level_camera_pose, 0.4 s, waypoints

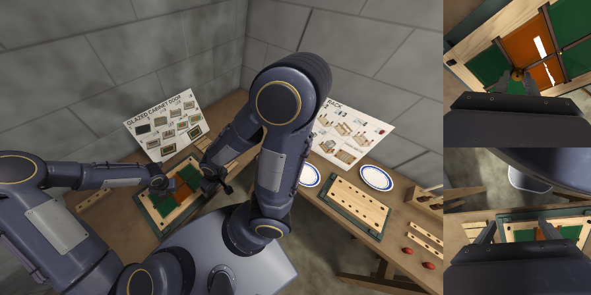R -30 633 240, 0 100 0, -71 0 -70, 91. L -258 731 244, -1 100 1, 99 0 17, 32. Base. Camera 767, 0 81 58, 100 0 0
R492658310500600500429500430091 L435683311499600501599500517032 B500500500

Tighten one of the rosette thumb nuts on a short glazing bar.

R493658310500600500428500430091 L435683311499600501599501517015
